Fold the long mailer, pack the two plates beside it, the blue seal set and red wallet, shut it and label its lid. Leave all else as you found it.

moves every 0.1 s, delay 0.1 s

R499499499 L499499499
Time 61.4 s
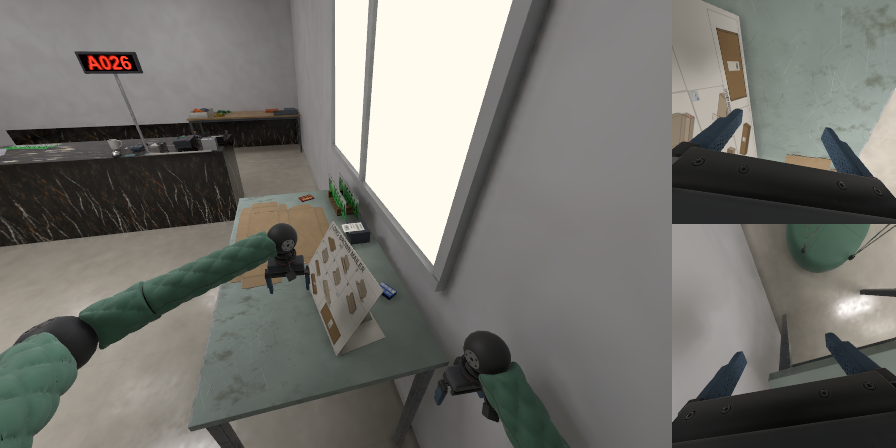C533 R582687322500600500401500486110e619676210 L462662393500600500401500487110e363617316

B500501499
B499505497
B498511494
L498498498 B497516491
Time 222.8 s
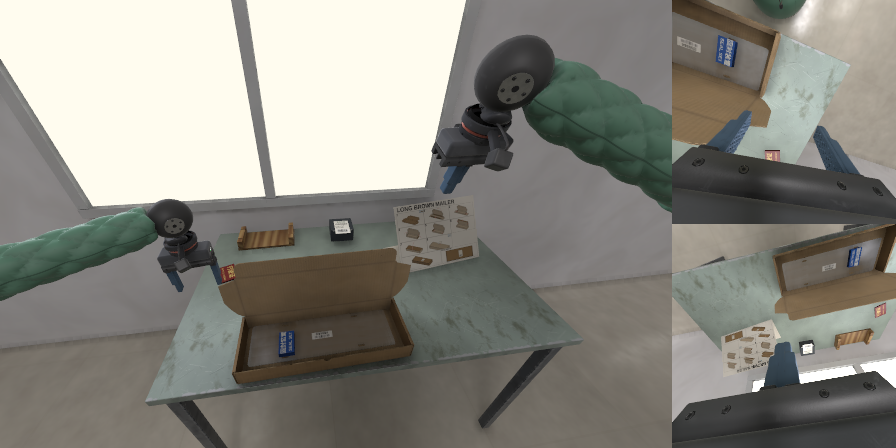C533 R558556365496594534401501484000e671556317 L406628370501600500404501473087e318574278

L483520548500494501504e517510530
L487529547500495500500
L489532545501495500500
L490534543501496501500
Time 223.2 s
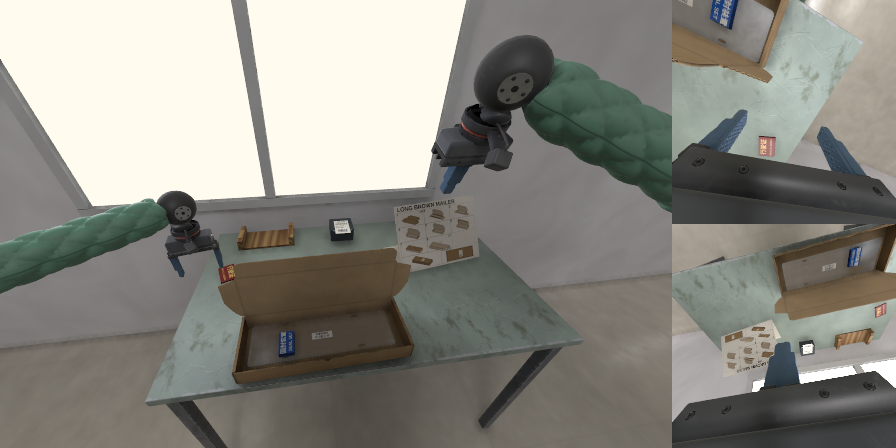C533 R558556365496594534401501484000e670556316 L398635389501600499406500465098e323576287

L490536542501497501500
L490537541501497500500e525516532
L489538540501497500500
L489537541501497500500
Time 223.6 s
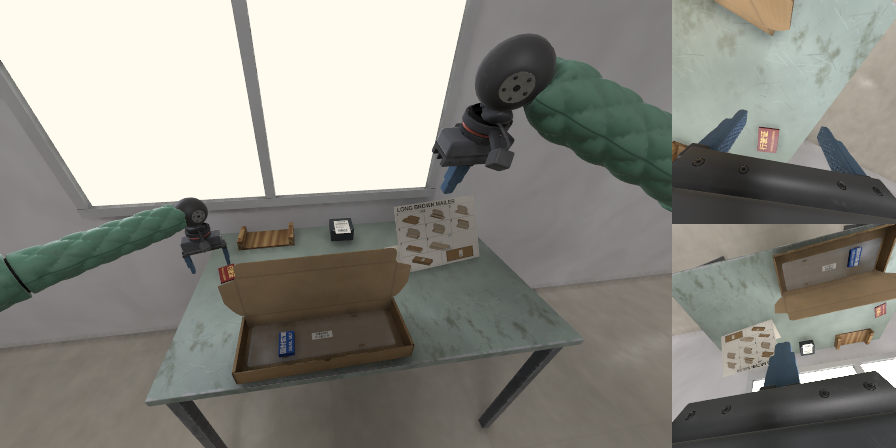C533 R558556365496594534401501484000e671556316 L394650407501600499408500460098e331583297

L489539541501497501500
L489538540501498501500
L489538539501498501500
L487538540501498500500e541519536
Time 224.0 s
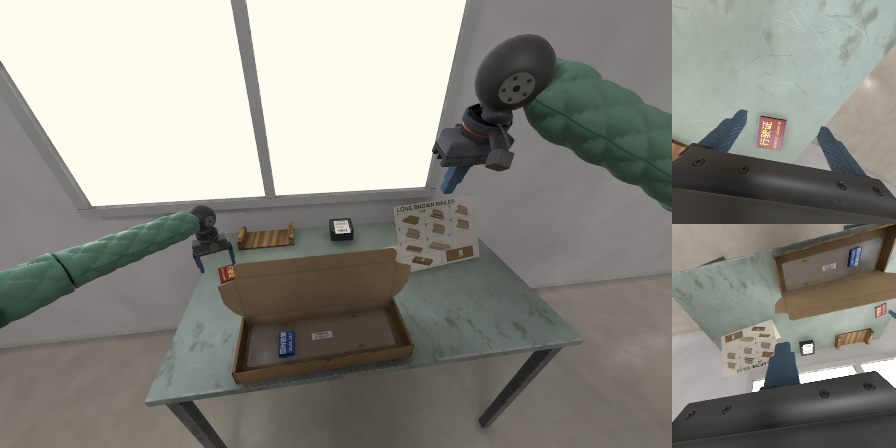C533 R558556365496594534401501484000e671556316 L389665424500600499410500456098e341590307

L487538538501498500500e544517536
L487538539501498501500
L489536536501498501500
L493523523
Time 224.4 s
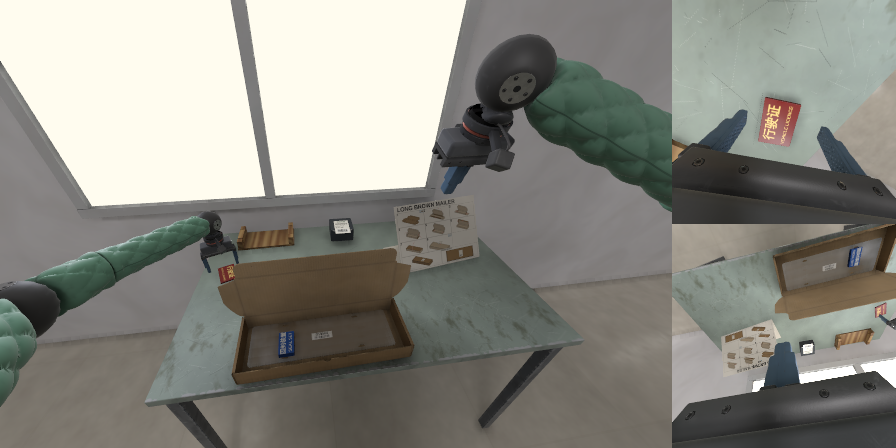C533 R558556364496594534401501484000e671556315 L383681440501600499412500453098e355596319

L497509508
hold
hold
hold
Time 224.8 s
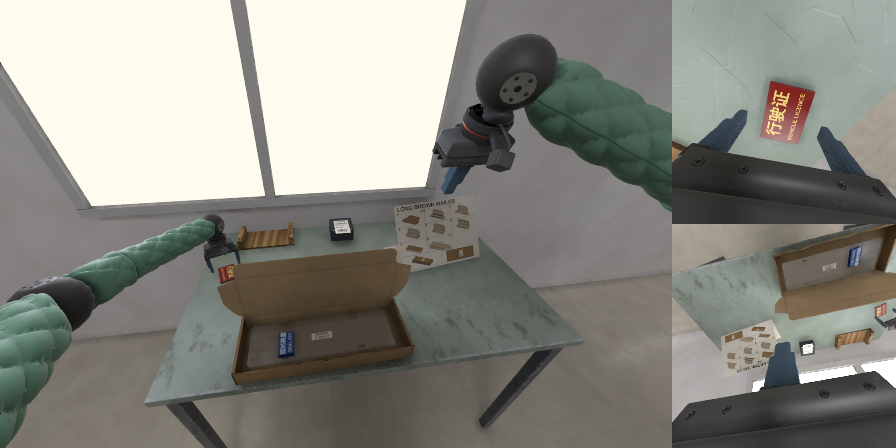C533 R558556364496594534401501484000e670556315 L381687446500600499412500452098e362599323

hold
L500500500
L500500500
hold
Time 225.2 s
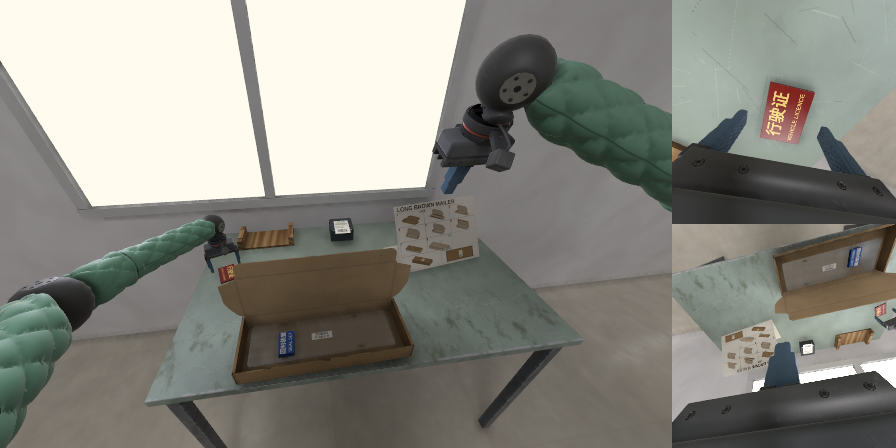C533 R558556364496594534401501484000e671556315 L381687447500600500412500452098e363599324

hold
hold
L498510499501500500497
L497521499
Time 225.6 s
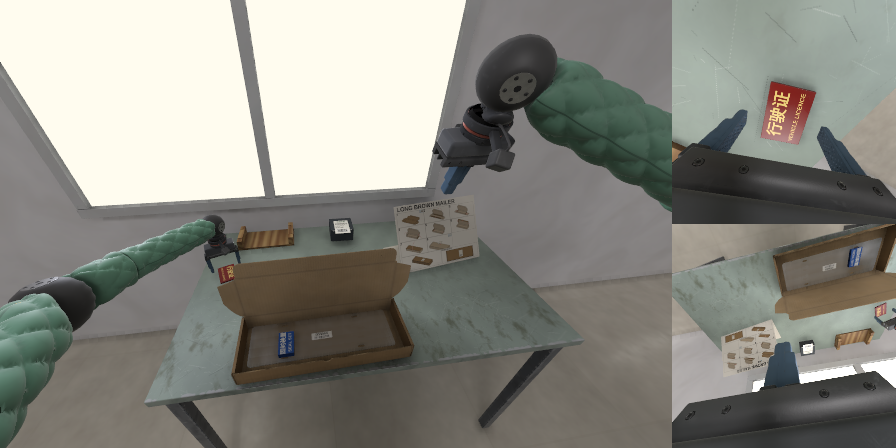C533 R558556364496594534401501484000e670556315 L381687446500600500412500452098e363599324

L498525499500499500497
L499518500
L499509499500500500497
hold
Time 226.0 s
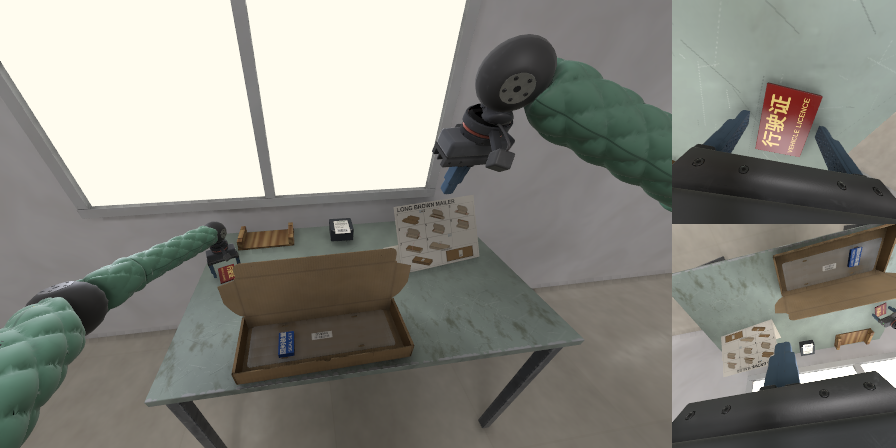C533 R558556364496594534401501484000e671556315 L381696447500600500412500452092e367604325

L499498498501500500497
hold
L500498498500500500497
hold
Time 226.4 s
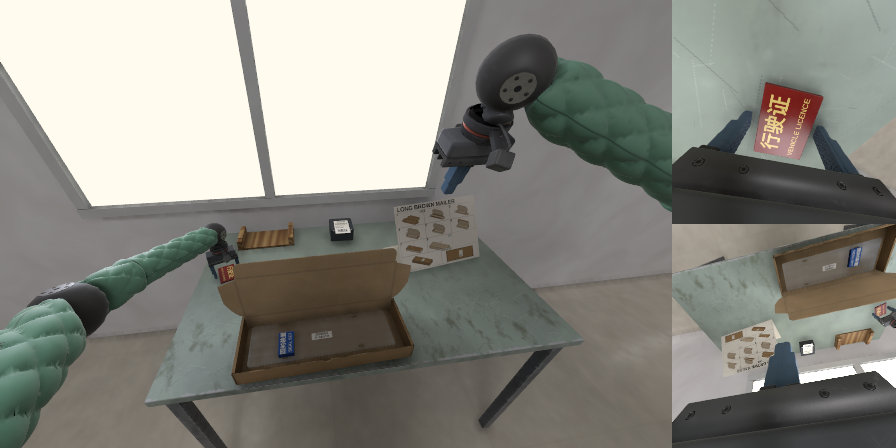C533 R558556364496594534401501484000e670556315 L380697447500600500412500452086e367604325

L500499499500500500497
hold
L499498499500500500497
L499498498
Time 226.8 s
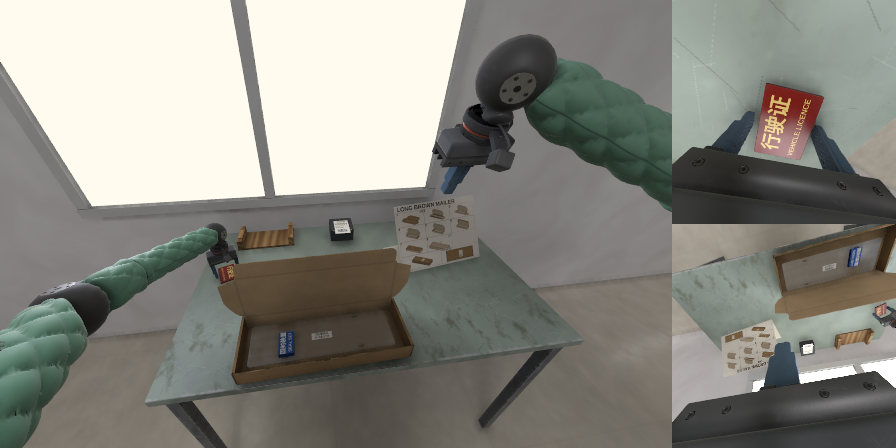C533 R558556364496594534401501484000e670556315 L381697447500600500412500452080e367604325

L500498498500500500497
hold
L500498499501500500497
hold
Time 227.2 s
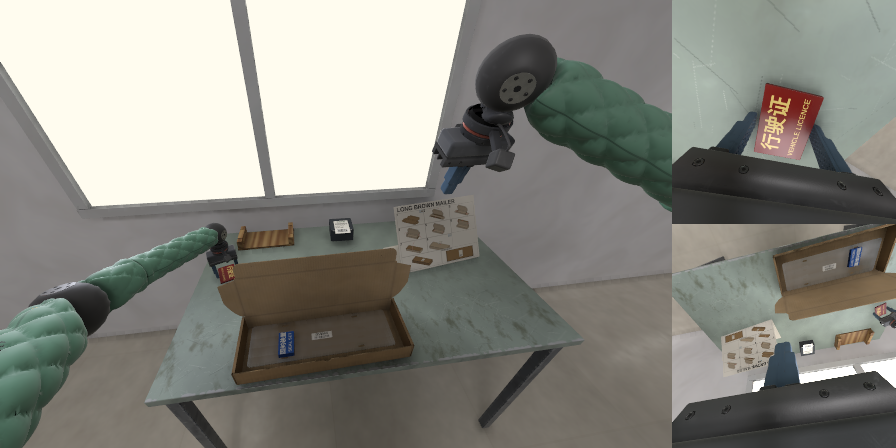C533 R558556364496594534401501484000e671556315 L381697447500600500412500452074e367604325

L499499498500500500497
hold
hold
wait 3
L499485498
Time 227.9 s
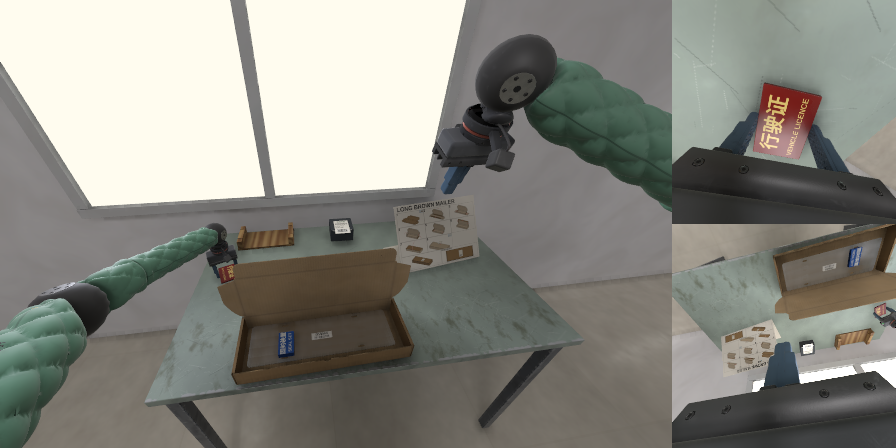C533 R558556364496594534401501484000e670556315 L381697447500600500412500452069e367604325

L501471498e501487505
L510457494500501500500
L521452488500502499500
L527450484500503499500
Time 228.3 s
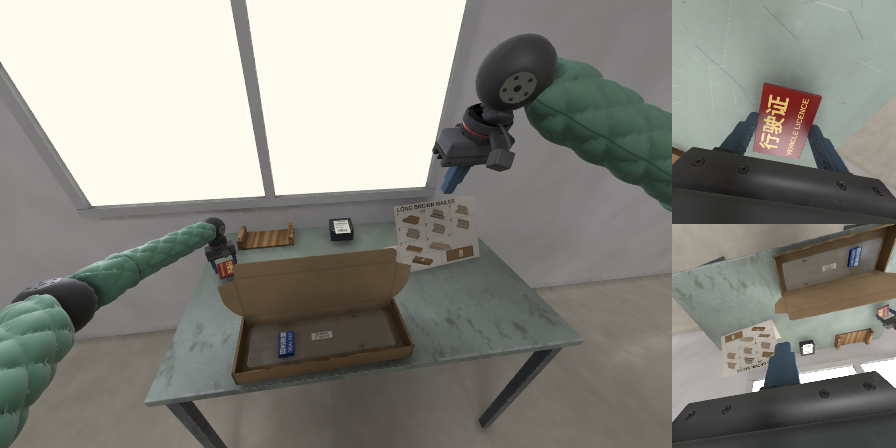C533 R558556364496594534401501484000e671556315 L382688446500600500412500452069e362599323

L527450483e491483499
L528450482500502500500e493482502
L528452482500503500500e495483502
L529454480499503499500e496485501
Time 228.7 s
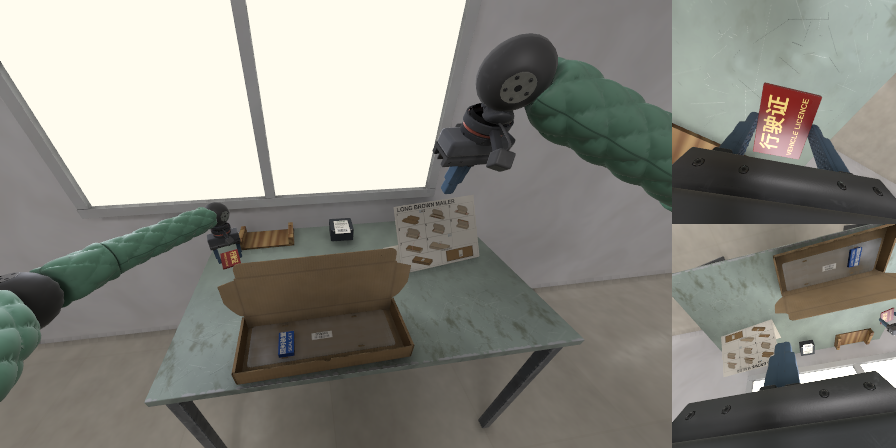C533 R558556364495594534401501484000e671556315 L393668440500600501411500455069e354591320

L529453479499503499500
L529454477
L529454475500503500500
L528456473500503500500
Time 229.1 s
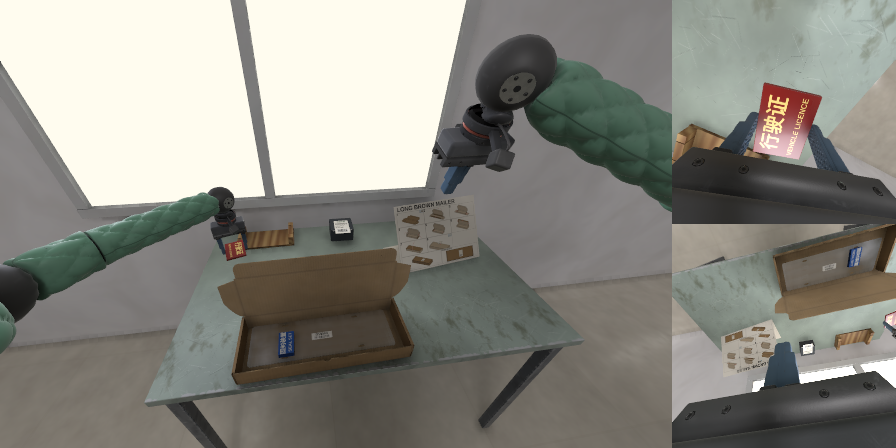C533 R558556364495594534401501484000e671556315 L405650432500600501409500459069e349584317

L528457472499503500500e499487502
L529458470499503499500e500485504
L529459469499503499500
L527462467500503499500
